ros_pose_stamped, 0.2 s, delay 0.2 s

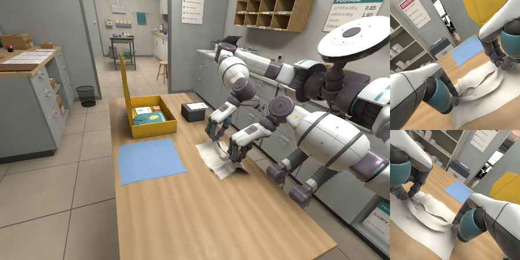R 712 -77 57, 4 0 -100, 100 6 4, 0, tips 23 55 150, 24 73 154, 6 65 151. L 712 93 58, 4 0 -100, -100 4 -4, 0, tips 21 -50 151, 25 -69 153, 9 -56 79. Base. Camera 1122 535 525, -37 -77 -52, -92 39 7
right_pose: {position: {x: 0.7119, y: -0.0775, z: 0.0569}, orientation: {x: 0.687, y: 0.726, z: 0.015, w: 0.015}}
right_gripper: {position: 0.0000}
right_thumb: {thumb_x: 0.0233, thumb_y: 0.0548, thumb_z: 0.1502}
right_index: {index_x: 0.0244, index_y: 0.0735, index_z: 0.1544}
right_middle: {middle_x: 0.0058, middle_y: 0.0645, middle_z: 0.1513}
left_pose: {position: {x: 0.7124, y: 0.0928, z: 0.0578}, orientation: {x: -0.692, y: 0.722, z: -0.014, w: 0.015}}
left_gripper: {position: 0.0000}
left_thumb: {thumb_x: 0.0212, thumb_y: -0.0500, thumb_z: 0.1508}
left_index: {index_x: 0.0247, index_y: -0.0693, index_z: 0.1529}
left_middle: {middle_x: 0.0090, middle_y: -0.0557, middle_z: 0.0790}
base: {forward: 0.0000, left: 0.0000, turn_left: 0.000}

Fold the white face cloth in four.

right_pose: {position: {x: 0.7122, y: -0.0775, z: 0.0698}, orientation: {x: 0.687, y: 0.726, z: 0.017, w: 0.019}}
right_thumb: {thumb_x: 0.0264, thumb_y: 0.0818, thumb_z: 0.1369}
right_index: {index_x: 0.0285, index_y: 0.0471, index_z: 0.1434}
right_middle: {middle_x: 0.0064, middle_y: 0.0586, middle_z: 0.1483}
left_pose: {position: {x: 0.7127, y: 0.0936, z: 0.0702}, orientation: {x: -0.692, y: 0.722, z: -0.017, w: 0.017}}
left_thumb: {thumb_x: 0.0260, thumb_y: -0.0800, thumb_z: 0.1367}
left_index: {index_x: 0.0307, index_y: -0.0397, index_z: 0.1378}
left_middle: {middle_x: 0.0090, middle_y: -0.0554, middle_z: 0.0792}
base: {forward: 0.0000, left: -0.0002, turn_left: 0.000}
